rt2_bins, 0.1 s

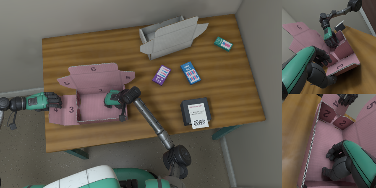R 494 -38 819, -3 -8 -100, 29 95 -8, 28, tips 15 26 124, 21 69 125, 4 68 125, -13 69 122, -28 71 109. L 489 240 870, 7 -47 -88, -13 87 -47, 38, tips 15 -20 124, 21 -72 125, 4 -72 125, -13 -73 121, -28 -75 109. Base. Camera 127 -153 2111, 31 -1 -95, -5 -100 0

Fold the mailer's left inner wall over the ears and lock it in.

0 128 128 128 128 128 128 133 128 128 128 128 128 128 128 128 128 128 128 128 128 128 128 129 118 138 128 128 128 158 128 128 128 128 128 128 128 128 128 128 128 128 128 128 128 128 128 128
